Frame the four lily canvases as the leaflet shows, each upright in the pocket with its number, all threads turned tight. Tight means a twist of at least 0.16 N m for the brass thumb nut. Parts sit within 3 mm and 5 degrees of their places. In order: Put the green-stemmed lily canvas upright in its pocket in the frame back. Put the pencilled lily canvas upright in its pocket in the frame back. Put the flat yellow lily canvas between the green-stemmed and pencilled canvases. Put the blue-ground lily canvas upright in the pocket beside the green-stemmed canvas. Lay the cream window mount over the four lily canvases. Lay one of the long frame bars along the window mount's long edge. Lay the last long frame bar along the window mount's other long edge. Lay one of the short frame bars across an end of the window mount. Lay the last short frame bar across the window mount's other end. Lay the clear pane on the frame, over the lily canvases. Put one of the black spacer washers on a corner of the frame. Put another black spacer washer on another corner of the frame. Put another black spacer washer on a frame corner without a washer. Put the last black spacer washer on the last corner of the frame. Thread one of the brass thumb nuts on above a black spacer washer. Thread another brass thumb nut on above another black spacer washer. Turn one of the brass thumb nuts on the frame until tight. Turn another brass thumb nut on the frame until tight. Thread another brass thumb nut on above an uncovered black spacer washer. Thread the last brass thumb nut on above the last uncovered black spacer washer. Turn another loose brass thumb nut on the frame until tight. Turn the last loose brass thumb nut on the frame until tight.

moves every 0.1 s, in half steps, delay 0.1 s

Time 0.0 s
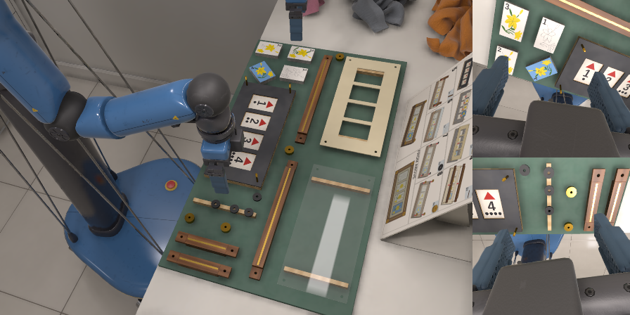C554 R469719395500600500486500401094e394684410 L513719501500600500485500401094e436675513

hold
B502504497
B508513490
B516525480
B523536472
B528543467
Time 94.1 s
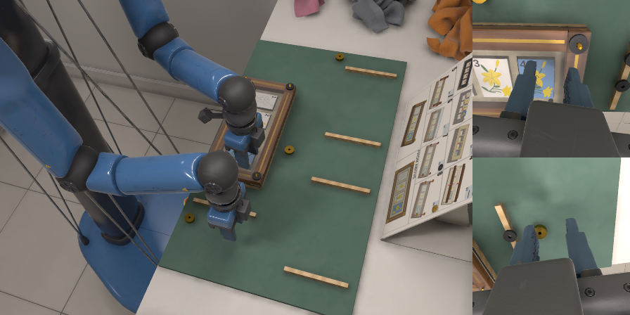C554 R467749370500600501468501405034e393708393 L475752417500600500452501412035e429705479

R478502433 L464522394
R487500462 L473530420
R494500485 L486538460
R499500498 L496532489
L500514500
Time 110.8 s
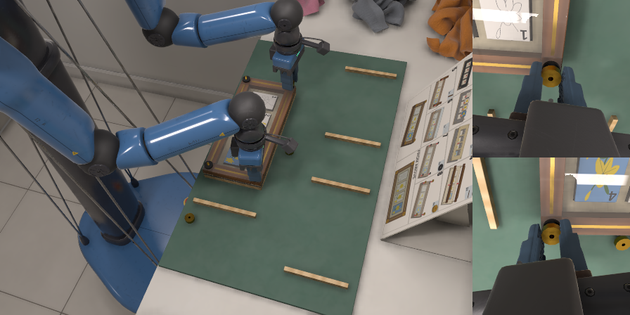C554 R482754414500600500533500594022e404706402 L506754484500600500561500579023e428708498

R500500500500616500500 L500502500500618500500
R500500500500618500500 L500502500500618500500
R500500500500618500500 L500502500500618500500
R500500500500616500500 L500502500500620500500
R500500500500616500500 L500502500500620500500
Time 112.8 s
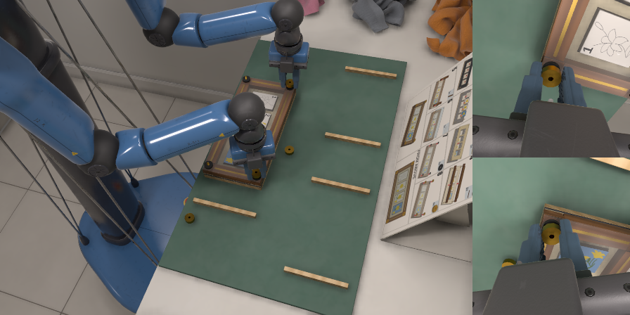C554 R482754414500600500401500510022e404706402 L506754484500600500409500541023e429708498

R500500500500616500500 L500502500500620500500
R500500500500618500500 L500502500500620500500
R500500500500610500510 L500502500500610500510
R500500500500566500508 L500502500500568500506
R500500500500522500500 L500502500500524500500
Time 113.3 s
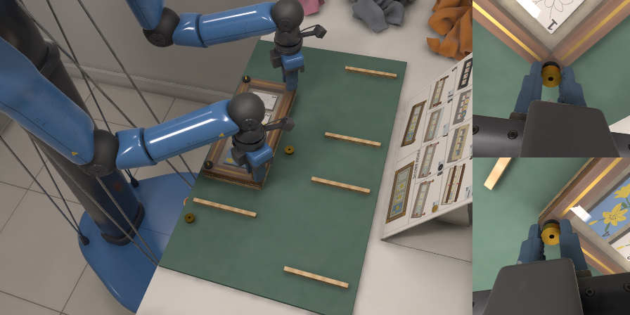C554 R482754414500600500459500591022e404706402 L506754484500600500490500599023e429708498

hold
hold
hold
hold
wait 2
R500500500500450500500 L500498500500450500500
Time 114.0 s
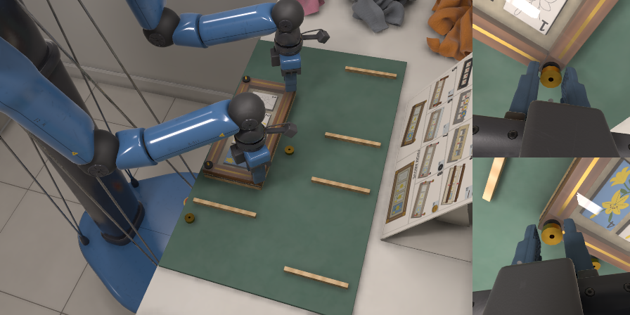C554 R482754414500600500462500593030e404706402 L506754484500600500495500600029e429708498

R500500500500402500500 L500498500500402500500
R500500500500386500500 L500498500500386500500
R500498500500384500500 L500500500500384500500
R498498501501382502500 L500500500500382500500
R500500500501382502500 L500500500500382500500
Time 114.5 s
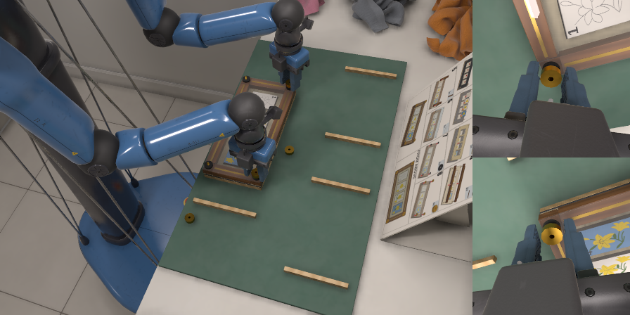C554 R482754414500600500403500525030e404706402 L506754484500600500417500556029e429708498

R500500500500384500500 L500500500500384500500
R500500500502384499500 L500500500500384500500
R500500500500382500500 L498498501500382500500
R500500500500384500500 L498498501500382500500
R500498500500384500500 L500500500500384500500
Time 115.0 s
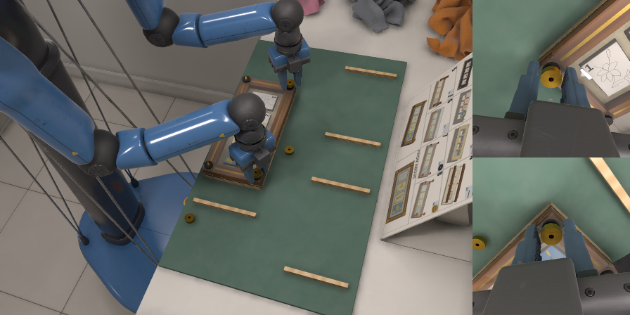C554 R482754414500600500435500424030e404706402 L506754484500600500414500449029e428708498

R500498500500384500500 L500500500500384500500
R500500500500384500500 L500500500500384500500
R500500500500382500500 L499500498500384500500
R498500501500382500500 L499500498498384501500
R498500501500384500500 L500498500498384501500
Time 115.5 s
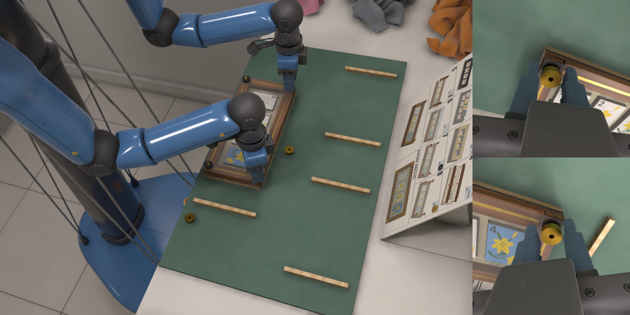C554 R482754414500600500540500409030e404706402 L506754484500600500508500400029e428708498

R500500500500384500500 L501498502500382500500
R500500500500384500500 L500500500500382500500
R500498500500384500500 L500500500500384500500
R500498500500384500500 L498500501500384500500
R500500500500382500500 L500498500500384500500
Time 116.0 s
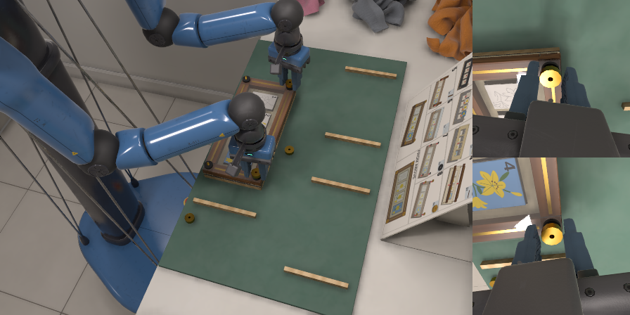C554 R482754414500600500600500496030e404706402 L506754484500600500593500464029e428708498

R500500500500382500500 L500500500500384500500
R500500500500384500500 L500500500500384500500
R500500500500392500481 L500500500500390500481
R500498500500432500500 L500498500500432500500
L500498500500478500500
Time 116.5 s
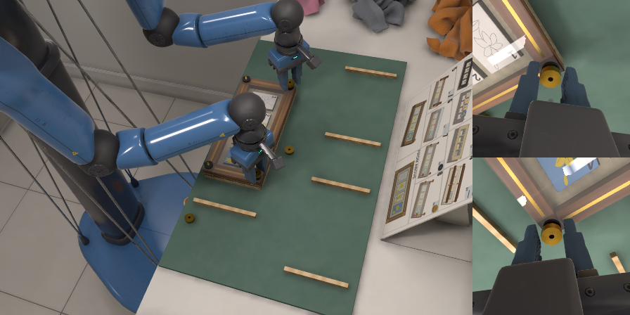C554 R482754414500600500553500585030e404706402 L506754484500600500578500563028e429708498

L500500500
hold
R500500500500500500500
hold
hold
R500500500500550500500 L500500500500550500500
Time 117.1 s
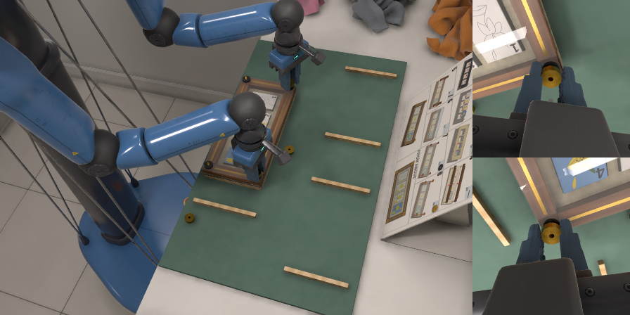C554 R482754414500600500550500587022e404706402 L506754484500600500576500565023e429708498

R500500500500600500500 L500500500500600500500
R500500500500616500500 L500500500500614500500
R500500500500616500500 L500500500500616500500
R500500500500616500500 L500500500500616500500
R500500500500616500500 L500500500500616500500
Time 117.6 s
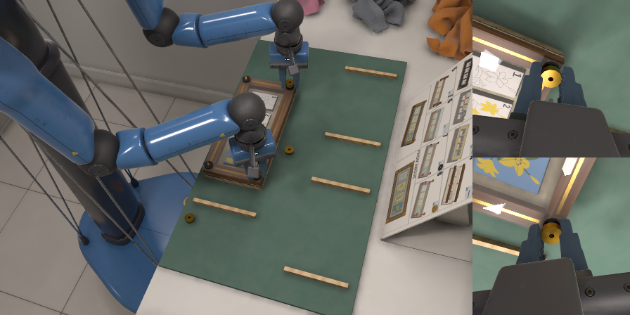C554 R482754414500600500600500500022e404706402 L506754484500600500595500468023e428708498

R500500500500616500500 L500500500500618500500
R500500500500618500500 L500500500500618500500
R500500500498618501500 L500500500500616500500
R500500500498616501500 L500500500500616500500
R500500500500616500500 L500500500500616500500
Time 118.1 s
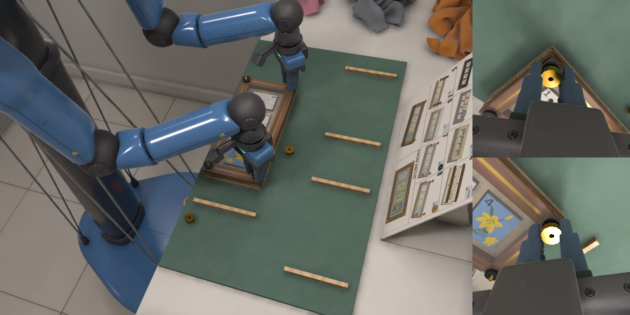C554 R482754414500600500544500410022e404706402 L506754484500600500512500401023e428708498

R500500500500616500500 L500500500500616500500
R500500500500616500500 L500500500500618500500
R500500500500618500500 L500500500500618500500
R500500500500618500500 L500500500500616500500
R500500500500616500500 L500500500500616500500
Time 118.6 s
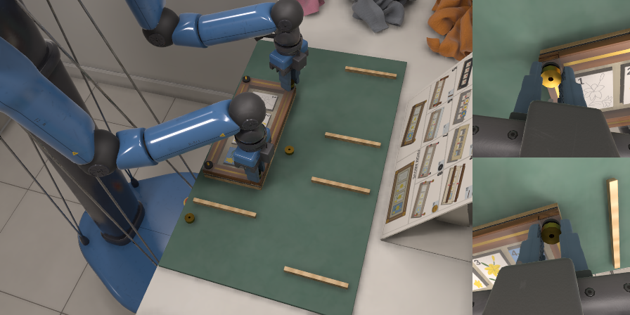C554 R482754414500600500438500421022e404706402 L506754484500600500416500446023e428708498

R500500500498616501500 L500500500500616500500
R500500500498618501500 L500500500500618500500
R500500500500618500500 L500500500500618500500
R500500500500616500500 L500500500500616500500
R500500500500616500500 L500500500500616500500
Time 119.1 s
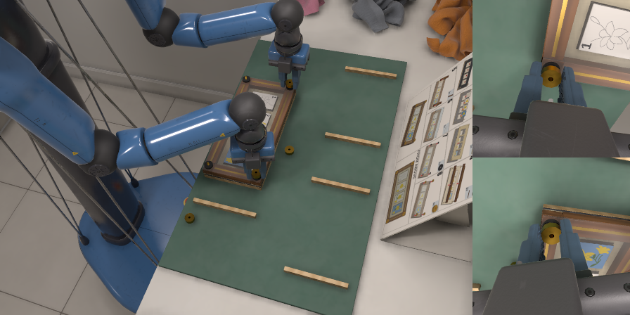C554 R482754414500600500402500521022e404706402 L506754484500600500414500552023e428708498

R500500500500618500500 L500500500500618500500
R500500500500618500500 L500500500500618500500
R500500500498608501510 L500500500500608500510
R500500500498566501507 L500500500500566500506
R500500500500522500500 L500500500500524500500
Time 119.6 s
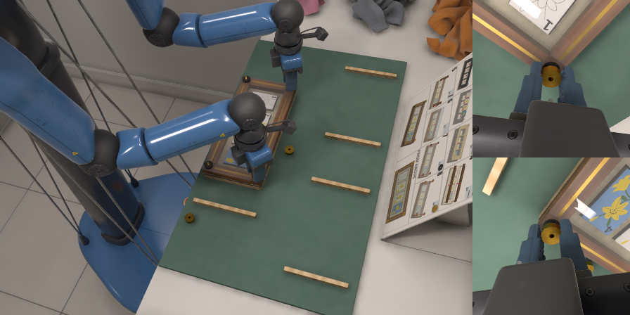C554 R482754414500600500461500592022e404706402 L506754484500600500493500600023e429708498

hold
hold
R500500500500500500500
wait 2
R498500501500450500500 L500498500500450500500
R498500501500400500500 L500498500500400500500
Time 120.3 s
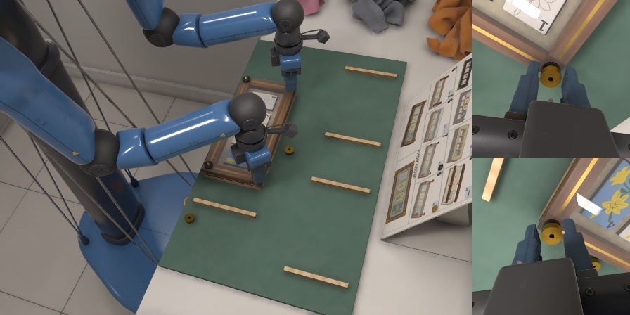C554 R482754414500600500458500591029e404706402 L506754484500600500490500599029e429708498

R500498500500386500500 L500500500500384500500
R500498500502384499500 L498500501500384500500
R500500500502384499500 L498500501500384500500
R499500498500384500500 L500500500500382500500
R499500498500382500500 L499500498500384500500
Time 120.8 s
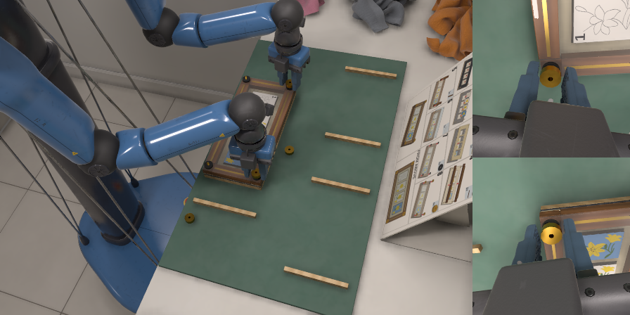C554 R482754414500600500400500503029e404706402 L506754484500600500406500535029e428708498

R500500500500382500500 L499498498500384500500
R500500500500384500500 L500498500500382500500
R500500500500384500500 L500500500500384500500
R500500500500384500500 L500500500500384500500
R498498501500384500500 L500500500498384501500
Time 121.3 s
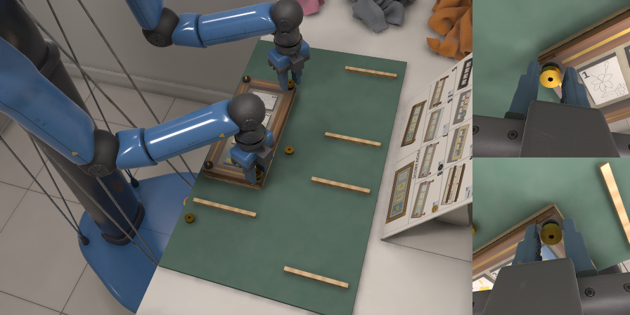C554 R482754414500600500454500411029e404706402 L506754484500600500427500431029e428708498

R498498501500384500500 L500498500498384501500
R500500500500382500500 L500498500501382502500
R500500500500384500500 L500500500501384502500
R500500500500384500500 L500500500500384500500
R500500500500384500500 L498500501500382500500
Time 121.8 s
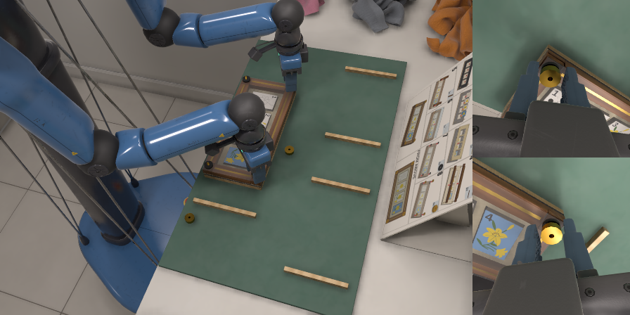C554 R482754414500600500559500420029e404706402 L506754484500600500530500405029e429708498

R500500500500384500500 L498500501500382500500
R500498500500382500500 L500500500500384500500
R500498500500382500500 L500498500500384500500
R500500500500384500500 L500498500500384500500
R500500500500384500500 L500500500500384500500
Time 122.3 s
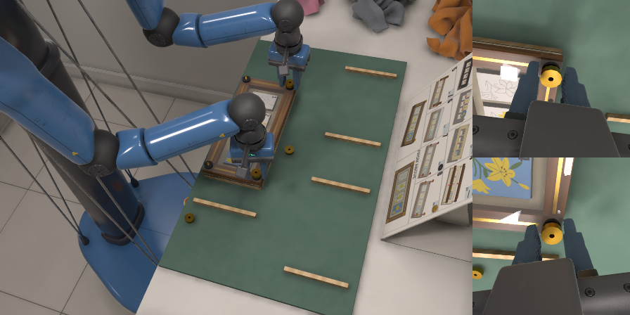C554 R482754414500600500598500519029e404706402 L506754484500600500599500486029e429708498

R500500500500384500500 L500500500500384500500
R500498500500392500481 L500500500500392500481
R500498500500432500500 L500500500500432500500
L500500500500476500500
hold
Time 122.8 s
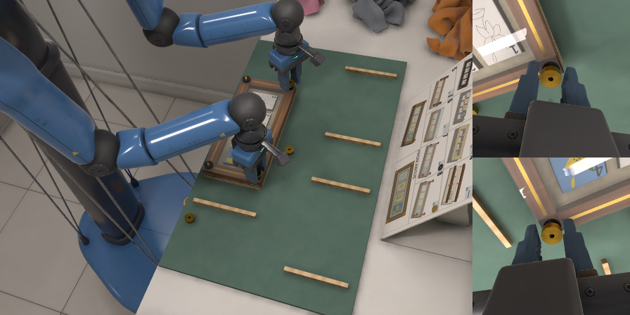C554 R482754414500600500550500587025e404706402 L506755484500600500576501566027e429708498

R500500500500500500500
hold
hold
hold
R498500501500550500500 L500498500500550500500
R498500501500600500500 L500498500500600500500
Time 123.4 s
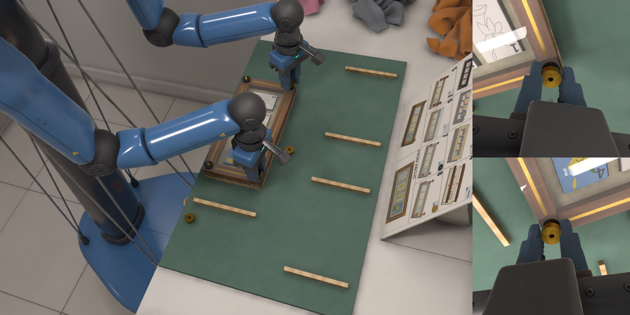C554 R482754414500600500563500578022e404706402 L506755484500600500585501553023e429708498

R498500501500614500500 L500498500500616500500
R500500500500616500500 L500498500499616498500
R500500500500616500500 L500498500499616498500
R500500500500616500500 L500498500500616500500
R500500500500618500500 L500498500500616500500
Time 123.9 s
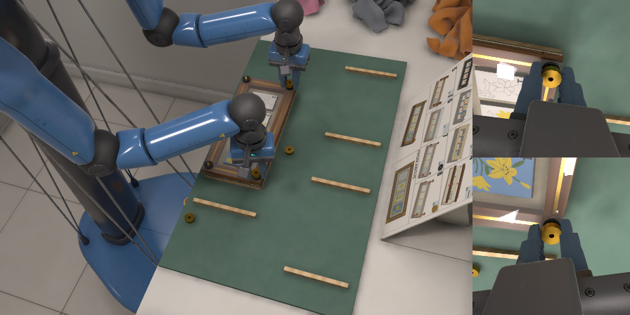C554 R482754414500600500598500478022e404706402 L506755484500600500585500448023e428708498

R500500500498618501500 L500498500500616500500
R500500500498616501500 L500498500500618500500
R500500500500616500500 L500498500500618500500
R500500500499616498500 L500498500500616500500
R500500500499618498500 L500498500500616500500
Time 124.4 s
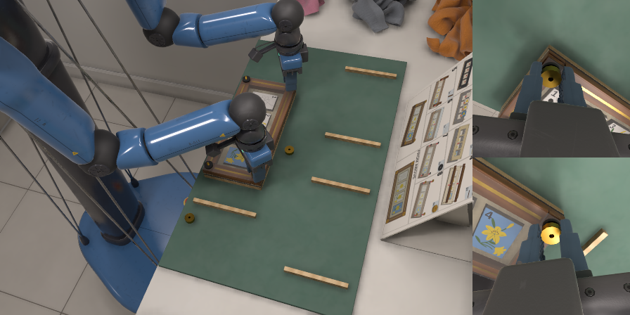C554 R482754414500600500523500403022e404706402 L506755484500600500490500401023e429708498

R500500500500618500500 L500498500499616498500
R500500500500616500500 L500498500499618498500
R500500500500616500500 L500498500500618500500
R500500500500616500500 L500498500500616500500
R500500500500618500500 L500498500500616500500
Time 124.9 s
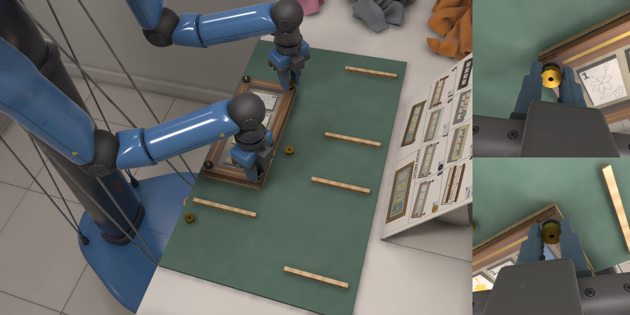C554 R482754414500600500422500437022e404706402 L506755484500600500406500466023e428708498

R500500500500618500500 L500498500500616500500
R500500500500616500500 L500498500500618500500
R500500500500616500500 L500498500500618500500
R500500500500616500500 L500498500500616500500
R500500500500618500500 L500498500500616500500
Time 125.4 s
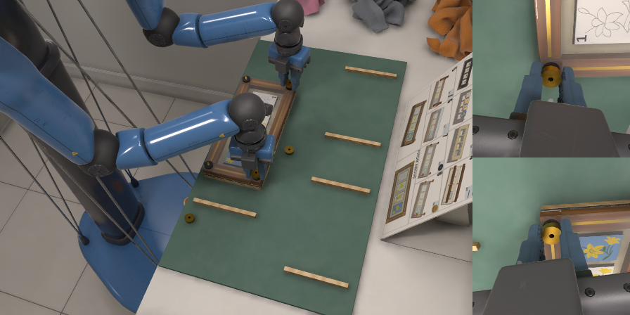C554 R482754414500600500409500542022e404706402 L506755484500600500428500570023e429708498

R500500500500618500500 L500498500500616500500
R500500500500608500510 L500498500500608500510
R500500500500566500507 L500498500500568500506
R500500500500522500500
hold
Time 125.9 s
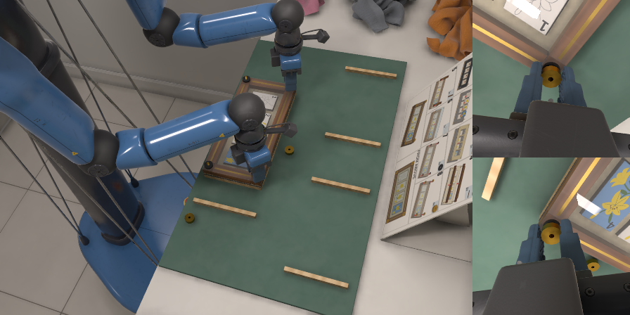C554 R482754414500600500462500593029e404706402 L506755484500600500495500600025e429708498

L500498500500500500500
R498500501500500500500
hold
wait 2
R500500500500450500500 L498500501500450500500
R499500498500400500500 L498500501500400500500
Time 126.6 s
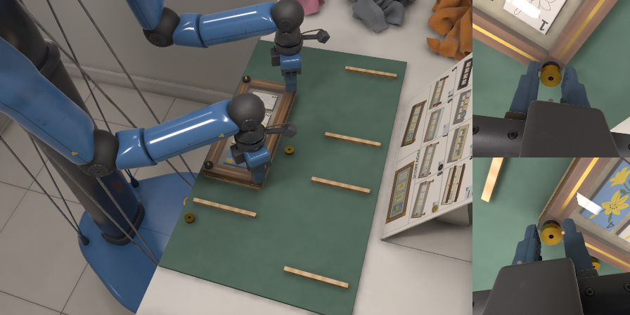C554 R482754414500600500458500591029e404706402 L506754484500600500489500599029e429708498

R500498500500386500500 L500500500500386500500
R500498500500384500500 L500500500500384500500
R500500500500382500500 L500500500500382500500
R500500500500384500500 L500500500500384500500
R500500500500384500500 L499500498500384500500
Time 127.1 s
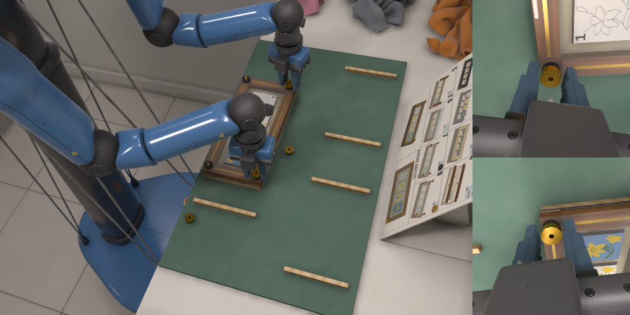C554 R482754414500600500400500503029e404706402 L506755484500600500406500535029e428708498

R500498500500382500500 L499498498500382500500
R500498500500382500500 L500498500500382500500
R500500500500384500500 L500500500500384500500
R500500500500384500500 L498500501500384500500
R500500500500384500500 L498500501500384500500
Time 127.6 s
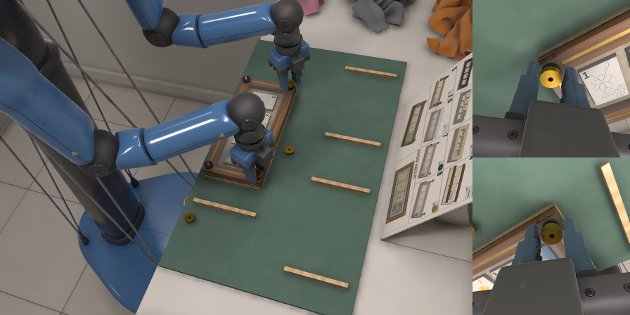C554 R482754414500600500454500411029e404706402 L506755484500600500427500431029e428708498

R500500500500384500500 L500500500500384500500
R498500501500384500500 L500498500498384501500
R500498500500384500500 L500498500498384501500
R500498500500382500500 L500500500500382500500
R500500500500382500500 L500500500500382500500
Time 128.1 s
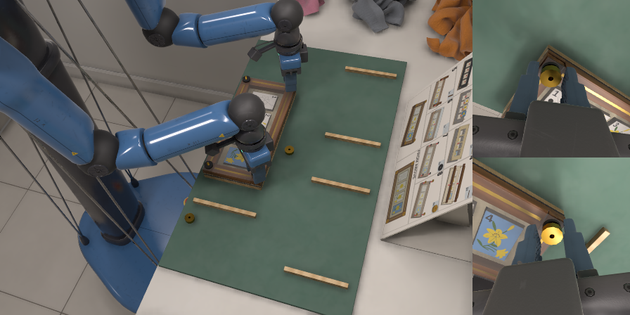C554 R482754414500600500559500420029e404706402 L506755484500600500530500405029e428708498

R499500498500384500500 L500500500500384500500
R499500498500384500500 L500500500500384500500
R500498500500384500500 L500498500500384500500
R500498500500384500500 L500498500500384500500
R500500500500382500500 L500500500500382500500
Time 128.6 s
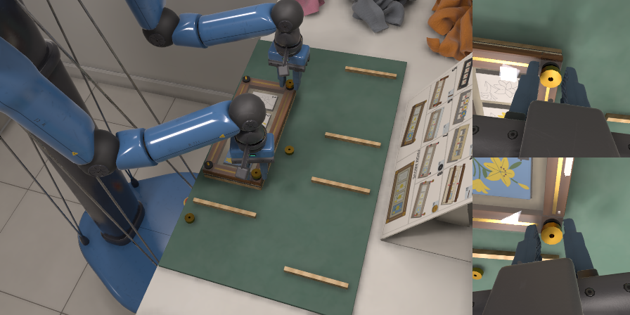C554 R482754414500600500598500518029e404706402 L506755484500600500599500485029e428708498

R500500500500384500500 L500500500500382500500
R500500500500392500481 L500500500500392500481
R500500500500432500500 L498500501500434500500
L498498501500478500500
L500498500
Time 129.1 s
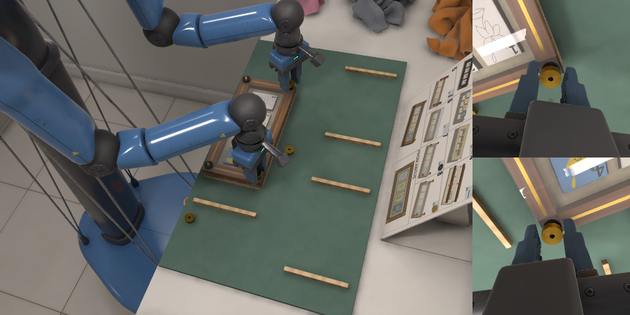C554 R482754414499600500550500587024e404706402 L506755484500600500576500565023e428708498

R498498501
hold
hold
hold
hold
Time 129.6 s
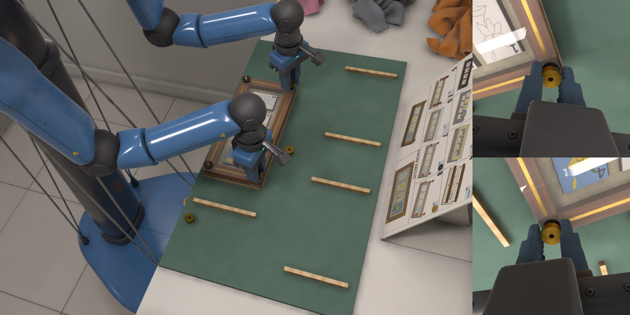C554 R482754414499600500550500586023e404706402 L506755484500600500576500565022e429708498

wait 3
R498498501500548500500 L498496501499550498500
R498498501499598498500 L498498501499600498500
R498498501499616498500 L500498500500614500500
R498498501500616500500 L500498500500616500500
R500498500500616500500 L500498500500616500500
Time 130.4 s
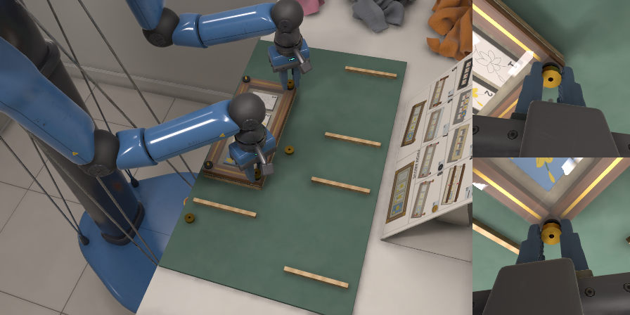C554 R482754414500600500594500533023e404706402 L506755484500600500600500501021e428708498

R500498500500616500500 L498498501500616500500
R500498500500618500500 L498498501500616500500
R500498500500618500500 L498498501500616500500
R500498500500616500500 L500498500500618500500
R500498500500616500500 L500498500500618500500
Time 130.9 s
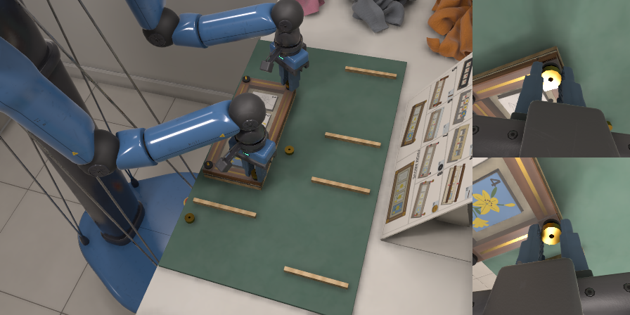C554 R482754414500600500571500430023e404706402 L506755484500600500544500410021e428708498

R500498500500616500500 L498498501500616500500
R500498500500618500500 L498496501500616500500
R500498500500618500500 L500498500500618500500
R500498500498616501500 L500498500500616500500
R500498500498616501500 L500498500500616500500
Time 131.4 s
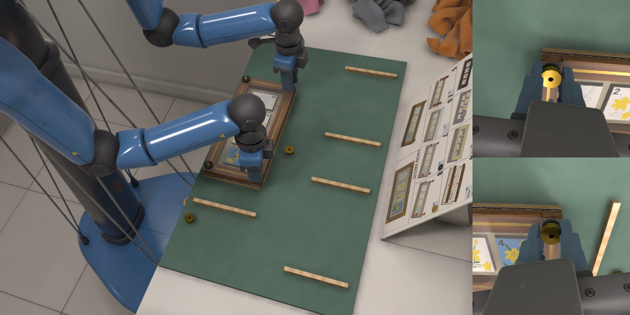C554 R482754414500600501468500405023e404706402 L506755484500600500438500421021e428708498

R500498500499616498500 L500498500500616500500
R500498500499618498500 L500498500500618500500
R500498500500618500500 L500498500500618500500
R499498498500616500500 L500498500500616500500
R499498498500616500500 L500498500498616501500
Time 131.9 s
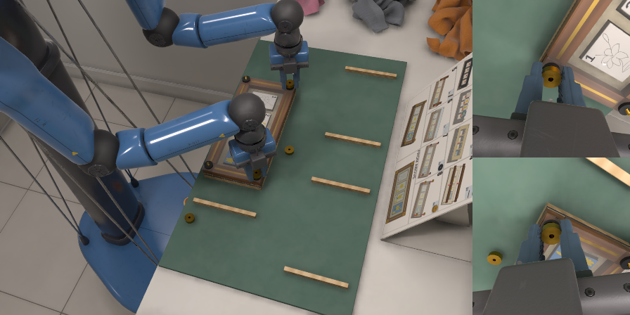C554 R482755414500600500401500488023e404706402 L506755484500600500402500521021e428708498

R499498498500616500500 L500498500498616501500
R499498498500618500500 L500498500500618500500
R499498498498618501500 L500498500499618498500
R499498498498608501510 L500498500499608498510
R497498499500568500506 L500498500499566498508
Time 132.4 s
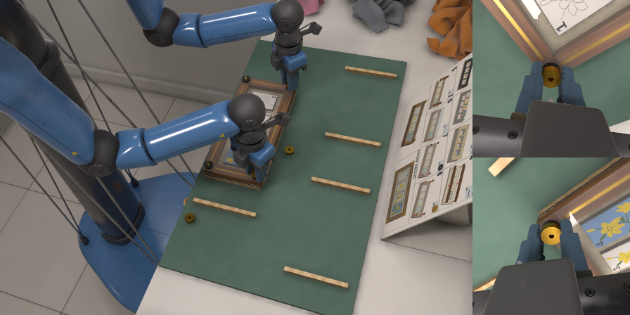C554 R482755414500600500445500583023e404706402 L506755484500600500475500597021e428708498

L500498500500524500500
hold
R500502500
hold
hold
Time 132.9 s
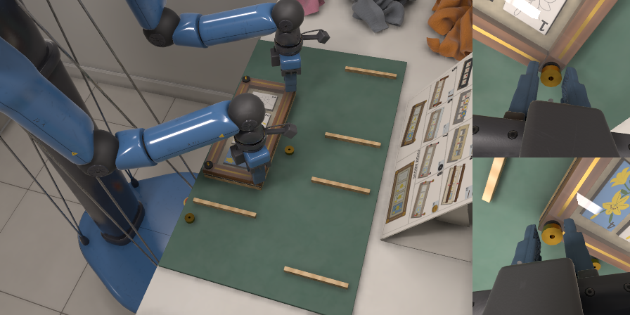C554 R482755414500600500462500593029e404706402 L506755484500600500495500600029e429708498

hold
R500498500500452500500 L498498501500450500500
R500498500500402500500 L498498501500400500500
R500498500500384500500 L500500500500384500500
R500500500500384500500 L500500500500384500500
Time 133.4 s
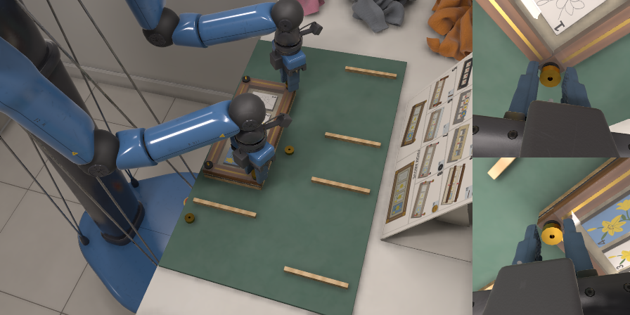C554 R482754414500600500417500556029e404706402 L506755484500600500440500580029e428708498

R500500500500382500500 L500498500500384500500
R498500501500382500500 L499498498500384500500
R498498501500384500500 L499500498500384500500
R500498500500384500500 L500500500500382500500
R500500500501384502500 L500500500501382502500
